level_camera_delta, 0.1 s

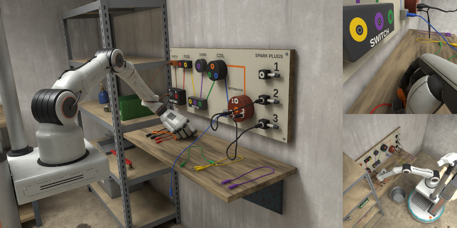R 68 555 1580, 45 84 29, 54 0 -84, 24, tips 24 35 155, 24 98 156, 9 62 105, -14 57 94, -31 56 84. Base. Camera 1315, -2 26 97, 100 7 0

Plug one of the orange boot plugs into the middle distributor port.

R494499503t500500500i500500500m500500500r500500500l500500500 B500500500
